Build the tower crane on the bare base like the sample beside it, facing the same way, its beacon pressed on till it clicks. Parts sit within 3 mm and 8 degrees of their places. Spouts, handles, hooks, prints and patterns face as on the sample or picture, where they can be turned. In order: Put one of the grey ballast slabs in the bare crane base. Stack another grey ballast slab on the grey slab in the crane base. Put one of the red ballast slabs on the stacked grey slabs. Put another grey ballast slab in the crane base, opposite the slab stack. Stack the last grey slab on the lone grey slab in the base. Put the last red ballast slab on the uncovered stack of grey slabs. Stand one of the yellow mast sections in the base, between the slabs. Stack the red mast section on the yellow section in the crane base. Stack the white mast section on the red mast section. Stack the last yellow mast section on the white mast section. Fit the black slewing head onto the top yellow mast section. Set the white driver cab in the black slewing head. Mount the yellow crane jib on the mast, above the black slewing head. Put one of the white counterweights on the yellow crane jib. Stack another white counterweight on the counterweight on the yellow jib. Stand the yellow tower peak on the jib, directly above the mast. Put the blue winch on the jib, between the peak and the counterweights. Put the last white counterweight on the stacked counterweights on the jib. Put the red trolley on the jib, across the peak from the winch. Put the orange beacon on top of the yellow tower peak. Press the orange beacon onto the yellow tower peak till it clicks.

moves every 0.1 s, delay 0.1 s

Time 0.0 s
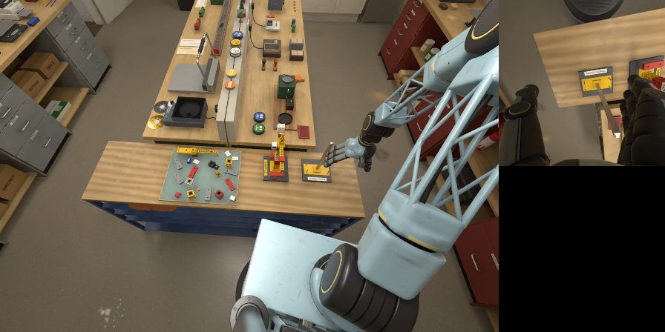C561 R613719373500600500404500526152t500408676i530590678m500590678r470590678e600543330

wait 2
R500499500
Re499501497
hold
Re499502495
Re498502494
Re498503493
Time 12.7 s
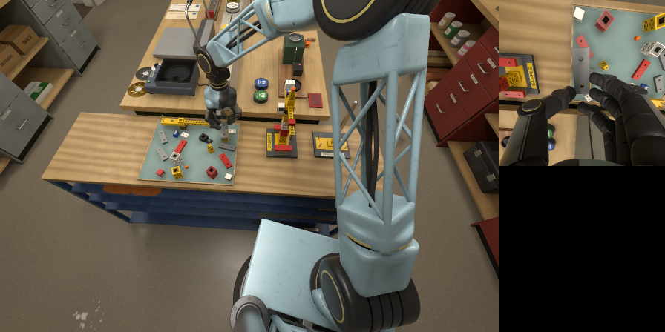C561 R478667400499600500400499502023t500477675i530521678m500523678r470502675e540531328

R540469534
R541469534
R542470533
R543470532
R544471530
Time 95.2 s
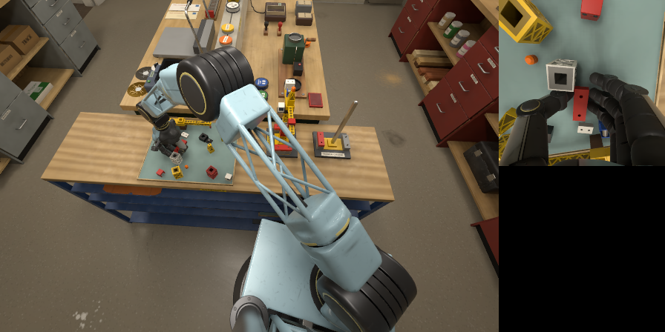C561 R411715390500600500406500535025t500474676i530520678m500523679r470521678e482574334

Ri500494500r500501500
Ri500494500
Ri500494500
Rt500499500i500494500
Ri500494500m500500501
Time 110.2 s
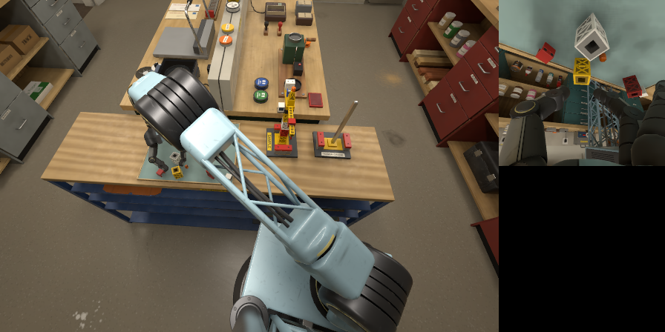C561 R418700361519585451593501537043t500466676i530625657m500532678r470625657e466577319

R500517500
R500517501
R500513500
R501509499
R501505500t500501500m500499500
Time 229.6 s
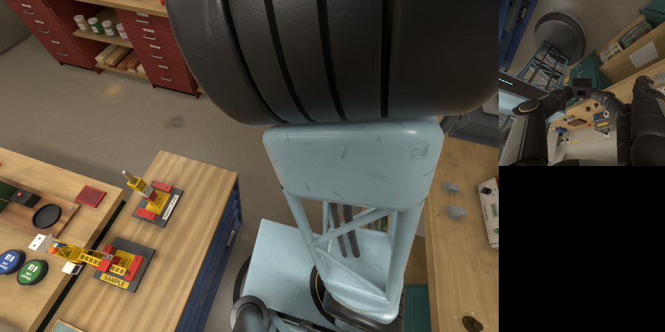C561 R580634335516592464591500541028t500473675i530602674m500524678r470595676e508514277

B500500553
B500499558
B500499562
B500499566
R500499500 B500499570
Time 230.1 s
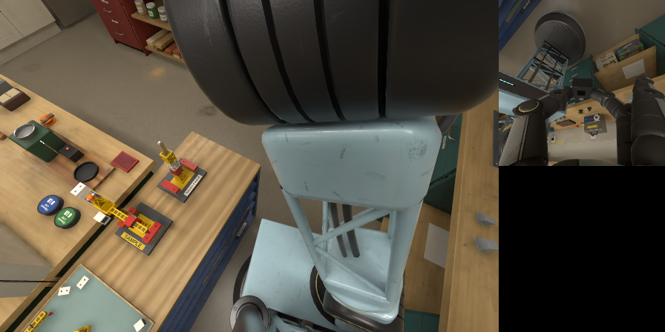C561 R580634335516592464591500541028t500473675i530602674m500524678r470595676e507514277

B500499573
B500499575
B501499577
B501499578
R500500500 B500499579
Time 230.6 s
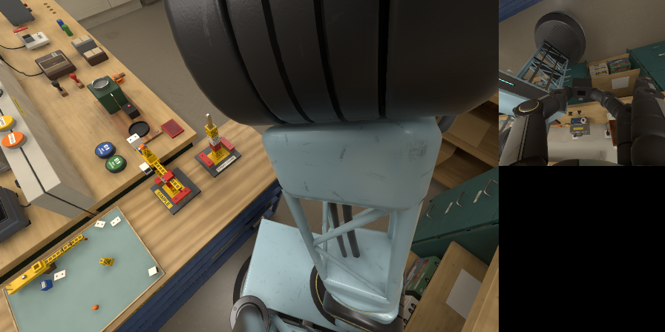C561 R580634335516592464591500541028t500473675i530602674m500524678r470595676e508514278

B500499579
B500499579
B501499578
B501499576
B501499574
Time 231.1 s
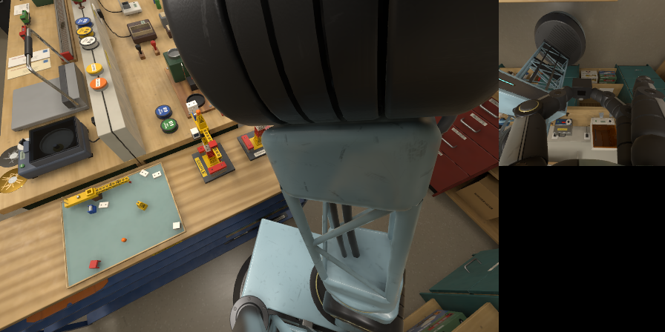C561 R580634335516592464591500541028t500473675i530602674m500524678r470595676e507514276

B500499571
B500499567
B501499563
B501499560
B501499556
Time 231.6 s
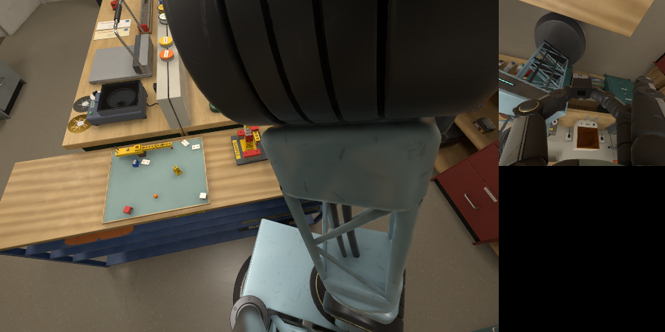C561 R580634335516592464591500541028t500473675i530602674m500524678r470595676e507514277

B501499550
B500499544
R501500500 B500499539
B501499532
R501500500 B501499527
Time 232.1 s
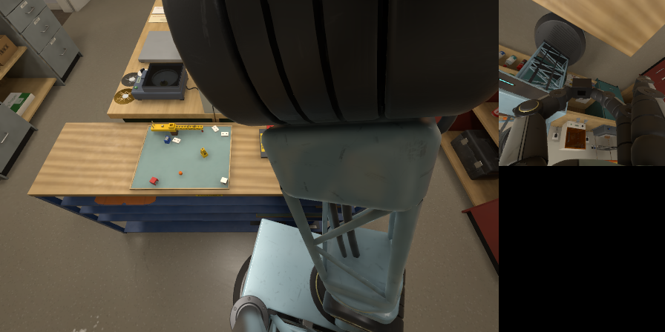C561 R580634335516592464591500541028t500473675i530602674m500524678r470595676e508514278

B501499521
B500499514
R501500500 B500499507
hold
hold
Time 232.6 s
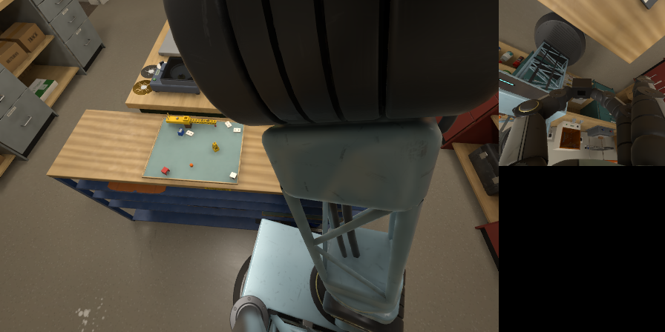C561 R580634335516592464591500541028t500473675i530602674m500524678r470595676e508514278

hold
hold
B500500500
Re512494496
Re524488492
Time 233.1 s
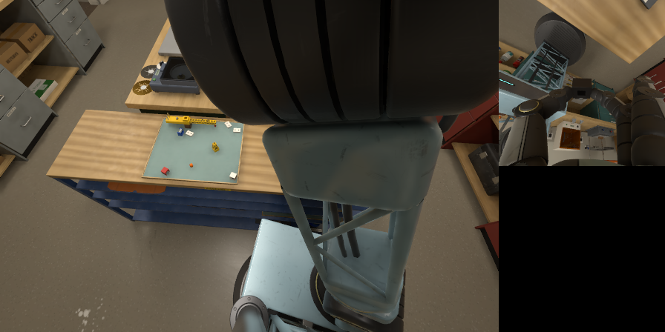C561 R580634335516592464591500541028t500473675i530602674m500524678r470595676e511513277

Re528487491
Re528489491
Re527490492
Re526491492
Re526492493
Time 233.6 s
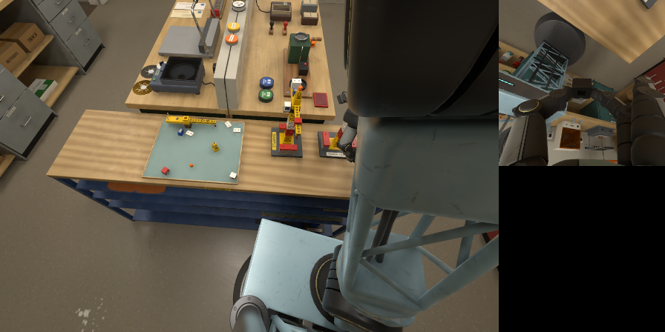C561 R580634335516592464591500541028t500473675i530602674m500524678r470595676e525507273

Re525493494
Re523494495
R501500500e521495495
Re520496495
Re518497496
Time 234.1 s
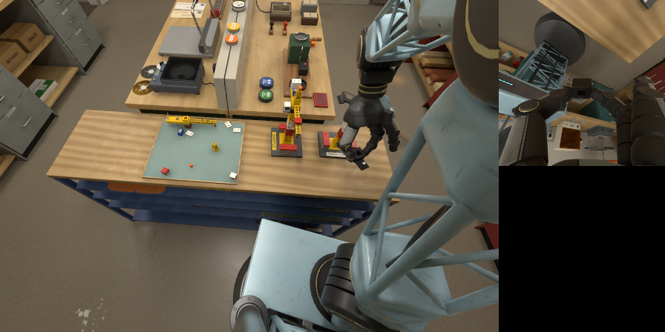C561 R580634335516592464591500541028t500473675i530602674m500524678r470595676e537504270

Re516497497
Re514498497
Re513498497
Re512498497
hold
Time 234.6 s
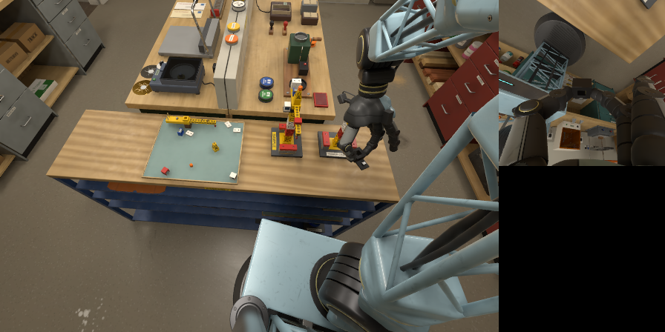C561 R580634335516592464591500541028t500473675i530602674m500524678r470595676e545503268

hold
hold
R502498506
R505497514
R509498526
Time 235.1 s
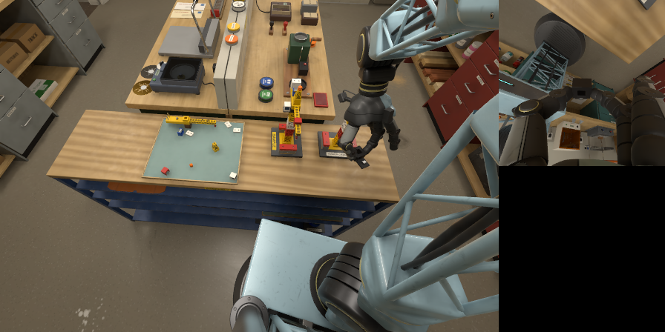C561 R581634337516592464591500541028t500473675i530602674m500524678r470595676e544503270

R514500537
R518501544500502499500
R519502547500503499500
R520502547501507500500
R520502547501513500500
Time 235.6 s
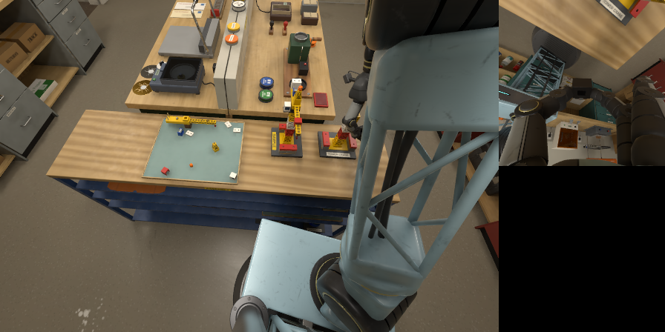C561 R589634358515592463593500538028t500473675i530602674m500524678r470595676e532512292

R521501548501517499500
R521501550501519499500
R522500552501520499500
R522500551501518499500
R520501548501516499500
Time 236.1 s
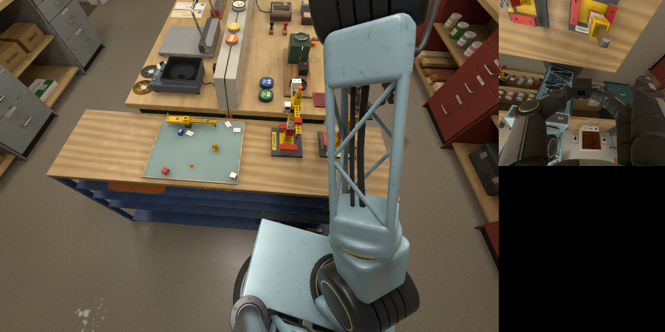C561 R601635386503592460600499505028t500473675i530602674m500524678r470595676e532529323

R515501536501511500500e514527532
R510502522
R505501510501501500500
R501499503
hold
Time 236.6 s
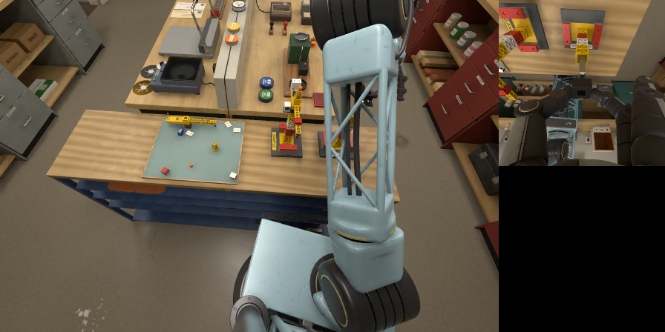C561 R606636400498592460600499493028t500473675i530602674m500524678r470595676e539542338

hold
R500503500
R500508500501500500500
R500511500
R500511500501500500500
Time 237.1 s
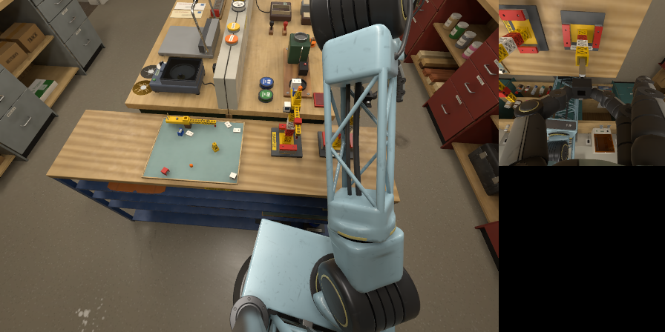C561 R606638400498592461600499493028t500473675i530602674m500524678r470595676e539542338

R501509500
R501507500
R500506500
R500508500
R500517500
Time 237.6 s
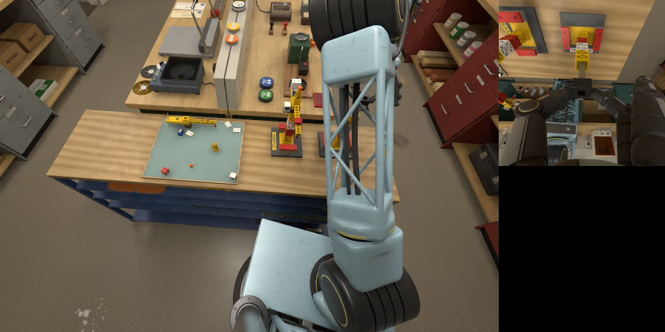C561 R606643400498592462600499493028t500473675i530602674m500524678r470595676e539543339

R500527500
R500531500
R500529500
R500519500501499500500
R500509500
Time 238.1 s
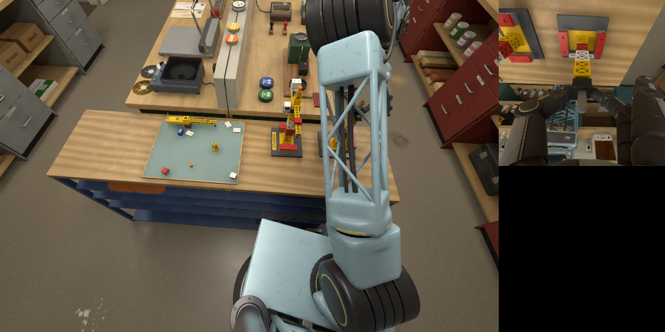C561 R606658400498592462600499493028t500473675i530602674m500524678r470595676e539548344

hold
hold
hold
Rt500507498i500503498m500488496
Rt500499500i500501500m500499500
Rm500501500
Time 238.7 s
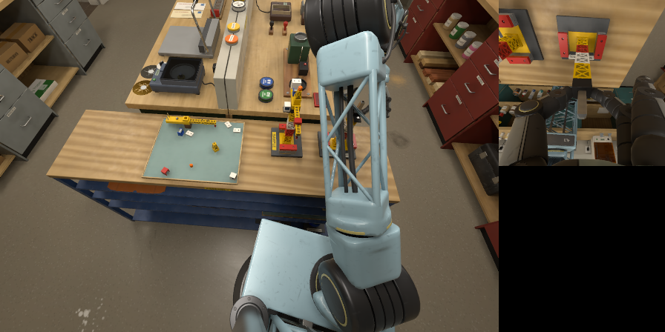C561 R606658400498593462600499493029t500473675i530602674m500525678r470595676e539548344

Rt500499500
Rm500501500
Rt500499500m500501500r500502499
Rt500495500i500505497m500506500r500507497
Rt500491500i500513491m500509500r500516491
Rt500493500i500512492m500507500r500519489
Rt500496500i500509493m500503500r500516489
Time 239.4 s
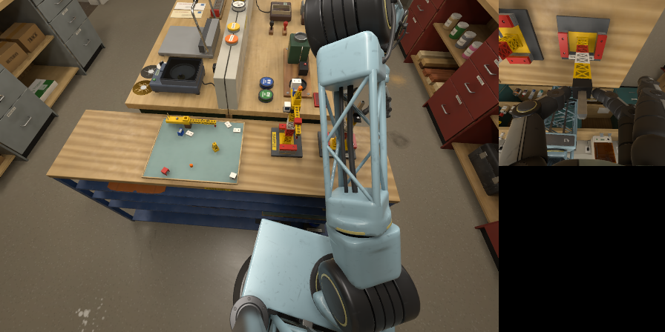C561 R606658400498593462600499493044t500466675i530610669m500533678r470605671e539548344

Rt500499500i500509493r500514489
Ri500508493r500510492
R500496501i500508493
R500490504i500504496
R500478508i500505496r500501499e501499499
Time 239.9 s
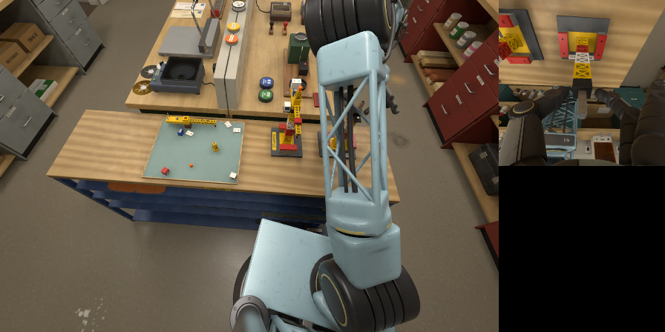C561 R606657401499593462600499493047t500464676i530620661m500534678r470624657e539548344

R500464513500498500500e502496497
R497454513500495500500e502491493
R494451509500492500500e499486489
R487456502500489501500t500503500m500496500e494482483
R480466494500488501500t500504500m500495500
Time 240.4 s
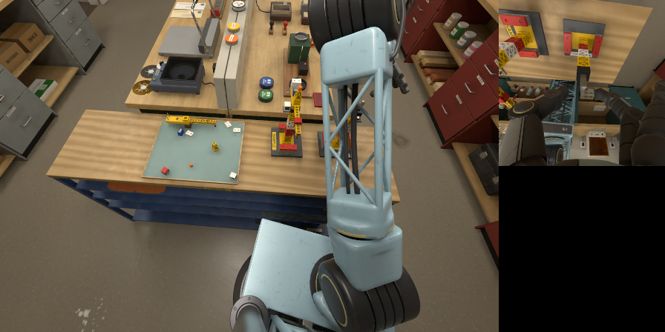C561 R605638406501593463600499500047t500464676i530625657m500534678r470625657e539544340

R470477485500484500500t500504500m500495500
R457485477501477500500t500504500m500496500
R447490474501472500500i500499501m500495499r500499501
R442493476501470500500t500500501i500499500m500499500r500499500
R441497481500469501500t500501500m500498499
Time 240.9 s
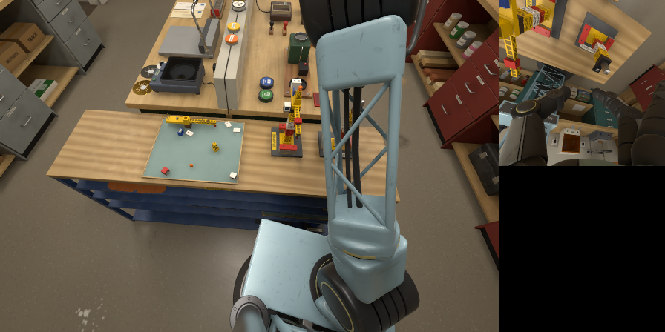C561 R583625397516594469591499542035t500469675i530625657m500527678r470625657e526524314

R440499483500468501500i500501499m500501500r500501499
R440502484501468501500e489481456
R440506484501469501500t500501500r500501500
R440511484500469501500
R443516484500469502500
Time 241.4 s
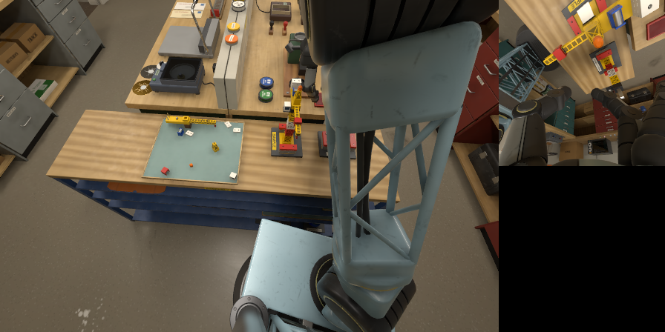C561 R550627388530594484550499587035t500469676i530625656m500527678r470626656e521514291

R445521484500469502500
R447526483500469502500
R450532483500469502500
R455536482500469502500
R459540482500468502500
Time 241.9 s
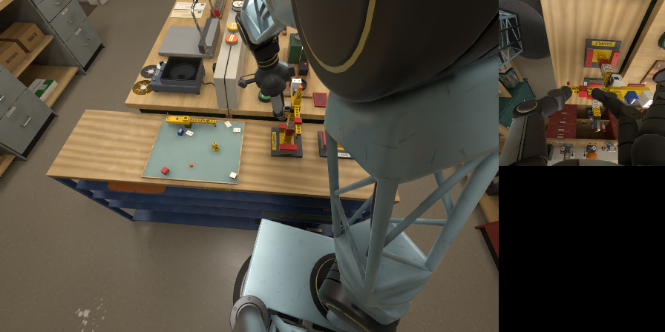C561 R521641379531595503492499600035t500469676i530625656m500528678r470625657e519511281

R462544482499468502500
R465546482499469502500e486505502
R467548482499469503500e484507504
R469550481499469502500e483509509
R471551482499470502500e481512514
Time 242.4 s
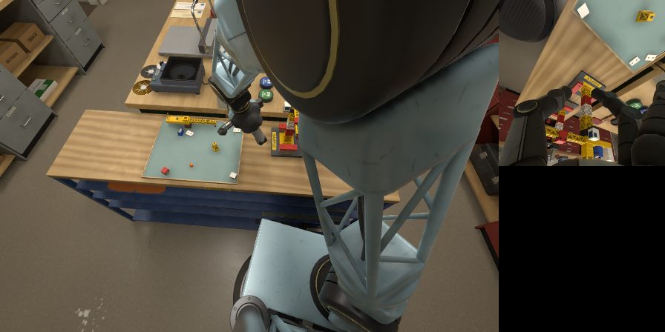C561 R502663370524596517441500581035t500469676i530625656m500528678r470625657e513514282

R473552482499474502500e477516517
R474554482499479502500
R476552483499484502500
R479548485500490501500
R484539488500495501500
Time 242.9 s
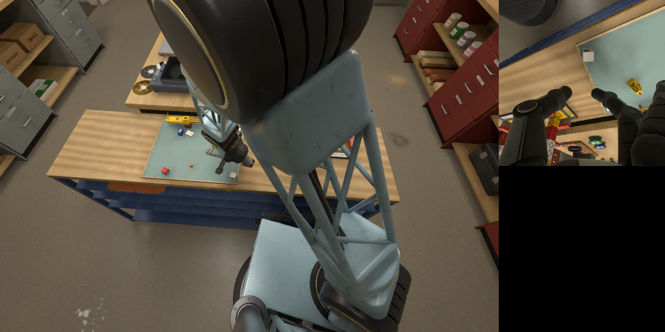C561 R485694359512596524410500544035t500469676i530625656m500528678r470625657e494527291

R490526492500498501500
R496514497
R500505499
hold
hold
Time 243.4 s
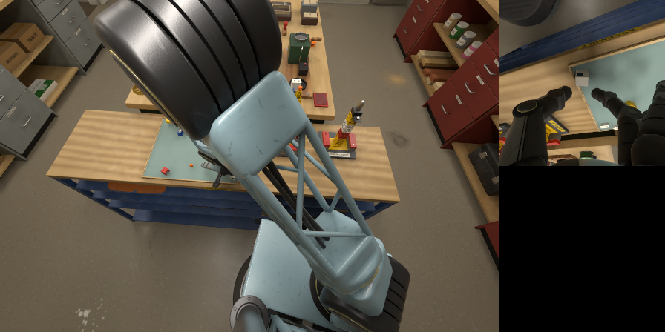C561 R481705356511596524409500542035t500469676i530625656m500528678r470625657e487532293

R500505498500497500500
R499511496500494500500
R499515497
R500515499500499501500
R500513500
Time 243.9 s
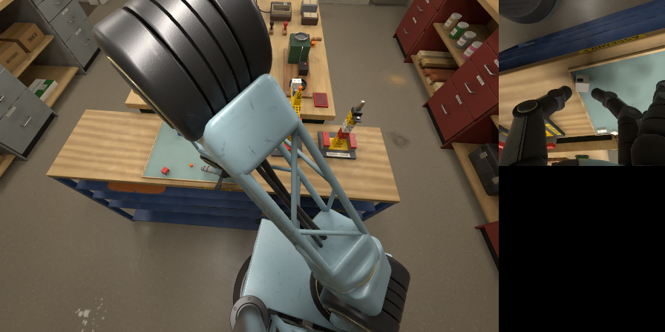C561 R481710355510596525407500537035t500469676i530625656m500528678r470625657e484536295

R500509500t500501500m500499500
R500504500t500505500m500496500
hold
hold
Rt500504500m500496500
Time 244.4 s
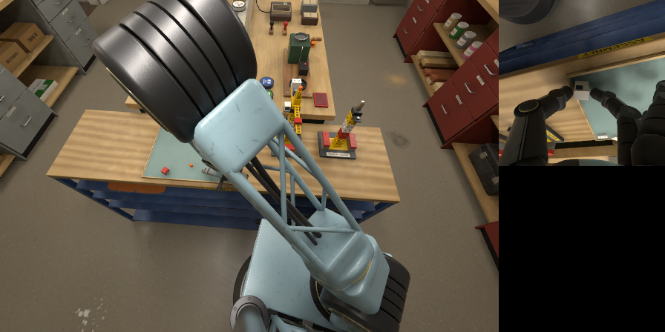C561 R481713355509597525407499537029t500472676i530625656m500525678r470625657e482538296

Rt500504500
Rt500504500m500496500
Rt500501500i500499501m500498500
Rt500505498i500495504m500492497r500497502
Rt500509497i500493506m500485495r500493506
R500499500t500510496i500493506m500483494r500492507
R500492500t500511496i500492506m500483494r500492506
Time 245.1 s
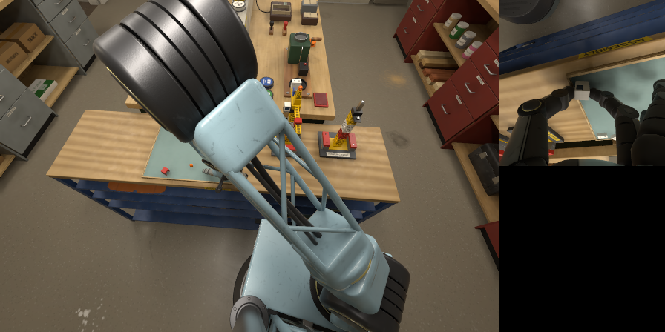C561 R481713355509597525407499537022t500477675i530621660m500521677r470622660e482538296

R502483501i500492506r500492506
R507469502i500492506r500492506
R512456504500499500500i500492505r500492505
R520449506500498500500i500492505r500492505
R527448508499498499500i500492505
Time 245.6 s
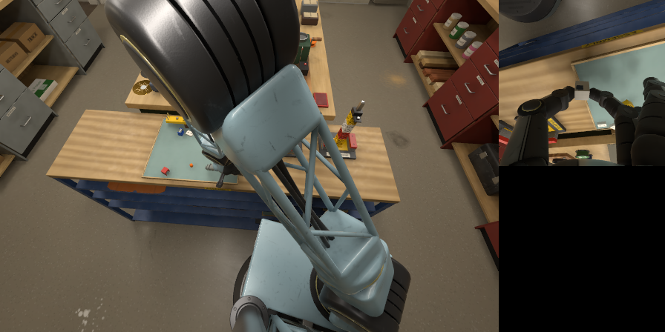C561 R485697357508596525407499536021t500477675i530609669m500521677r470608670e499524291

R531448510499497499500i500492505r500494503
R534448511499496500500i500492504r500494503
R538450512500496500500
R540452514500496500500r500494503
R540454514500496499500i500497501
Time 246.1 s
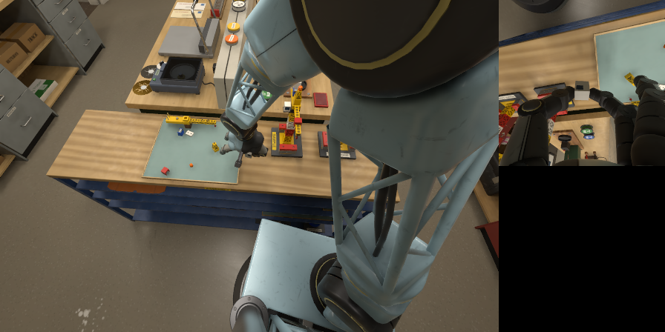C561 R501671362507597525405499530021t500477675i530598675m500521677r470601674e524510283

R543455514500496499500
R545457513499496500500r500497501
R547460514499496500500
R551465514500496499500
R554471514500496499500
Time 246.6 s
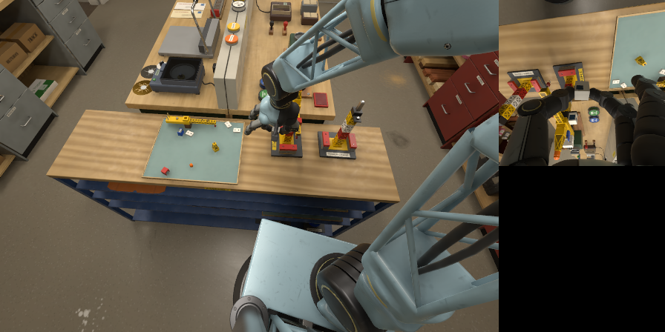C561 R525647369504597525402499522021t500477675i530595676m500521677r470595676e546503269

R557480515500496499500
R560489515500496499500
R561498515500495499500
R561504515500495500500
R561509516500496500500
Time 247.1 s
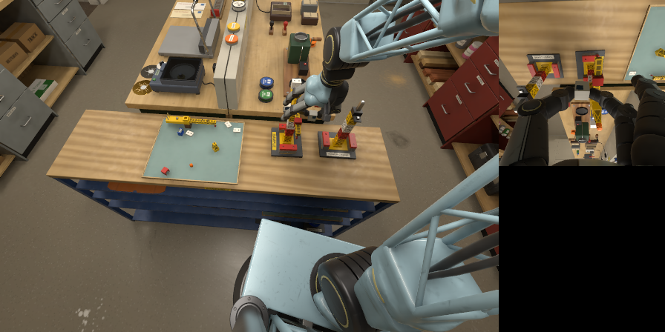C561 R557638377503597526401499513021t500477675i530595676m500521677r470594676e554502266

R561512517500497499500
R560513517500498499500e505508533
R559514517
R554514515501499499500
R549514513
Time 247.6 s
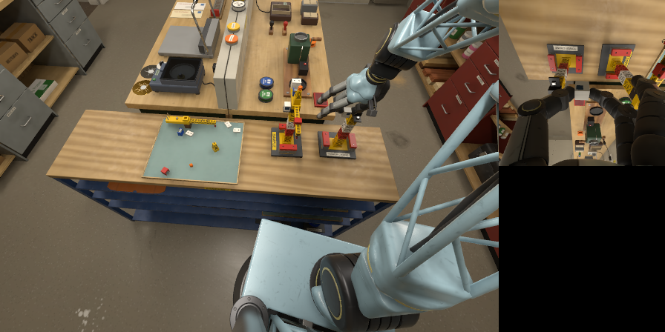C561 R593645387501597525400499508021t500477675i530595676m500521677r470594676e559507286

R535511509
R521508506
R509503503
hold
hold
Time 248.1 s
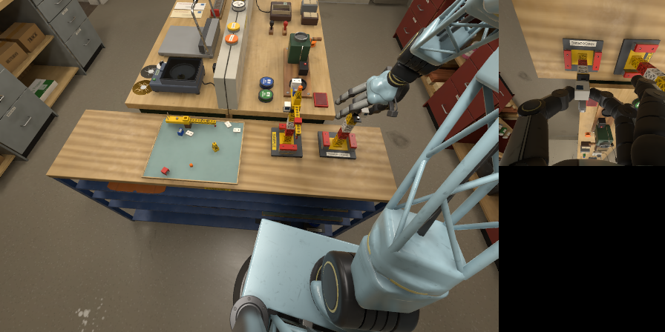C561 R607649391501597526400500507021t500477675i530595676m500521677r470594676e563510293

hold
hold
R499503500
R498507501
R498509502501499501500
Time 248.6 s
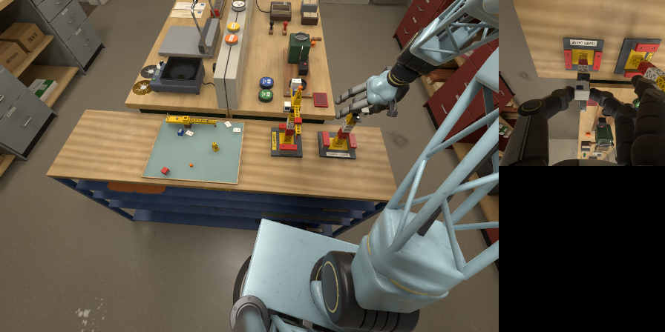C561 R606650391502597526400500507021t500477675i530595676m500521677r470594676e563510294

R498510502
R499509501
R499507501
R500506500
R500506499
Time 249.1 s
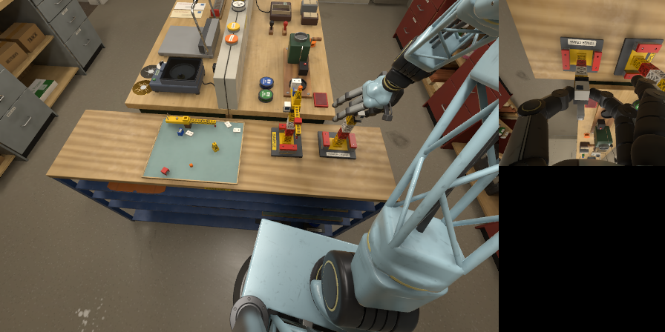C561 R606655392501596527400499506021t500477675i530595676m500521677r470594676e565511297

R500504499
hold
hold
Rt500508498m500487496
Rt500503499m500496499
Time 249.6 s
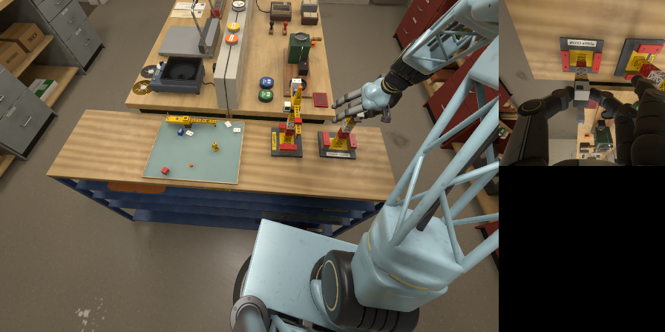C561 R606656392501596527400499506021t500477675i530595676m500521677r470594676e565511297

R500500500t500499500m500501500
hold
Rt500499500
Rt500499500m500501500
Rt500497500m500503500
Rt500493500i500510495m500507500r500510495
Rt500493500i500517491r500517491
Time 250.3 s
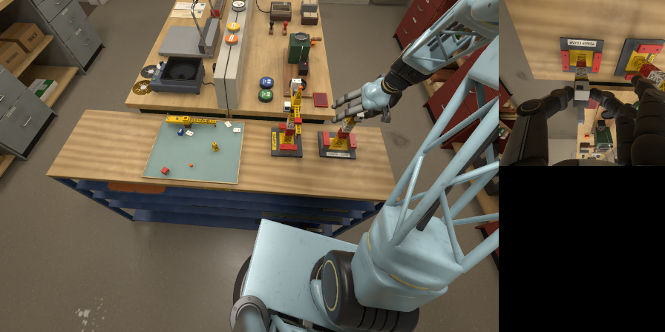C561 R606656392501596527400499506027t500474676i530595676m500524678r470595676e565511297

Rt500495500i500517490r500517491
Ri500516489r500516489
Ri500514489r500514489
R500499499r500511491
R500493498i500507495r500508494
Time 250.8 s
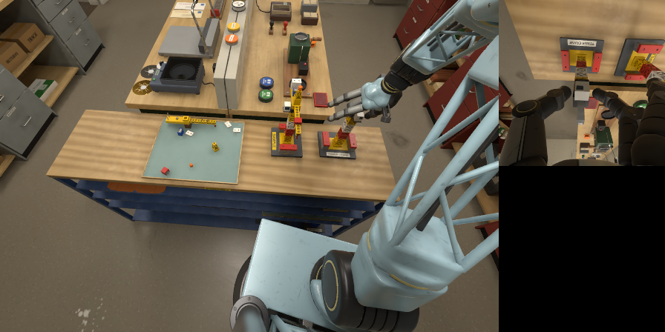C561 R606656392501596527400499506038t500468676i530619661m500530678r470619662e565511297

R499486496r500504497
R493480494500499501500i500502499
R484477493
R467478493500498500500r500501499
R451481494499496500500t500498500m500502500
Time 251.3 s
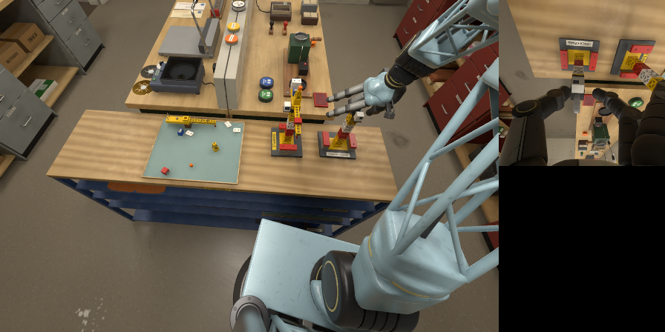C561 R600647389500596527400498505039t500468676i530624658m500530678r470623659e561507287

R442486495498493500500r500503497
R439491496498491500500t500498500
R438494497498488500500e486497490
R436496498497485500500i500502498
R436499498497484500500
